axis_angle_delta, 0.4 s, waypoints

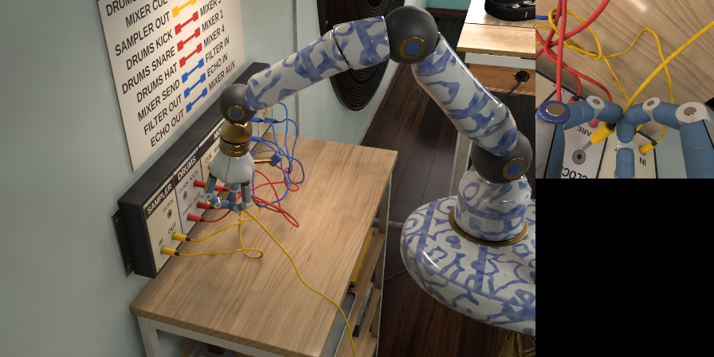R 574 191 153, 17 0 -99, -14 99 -2, 0, tips 0 -11 133, 7 5 132, -4 3 133. Base. Camera 90 1079 896, 33 -76 -56, -93 -37 -5

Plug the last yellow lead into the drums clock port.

position: 0.0 0.0 0.0; gripper: 0.0; thumb: 0.0 0.4 -0.2; index: -0.4 -0.3 -0.3; middle: 0.5 -0.3 -0.4
base: 0.0 0.0 0.0
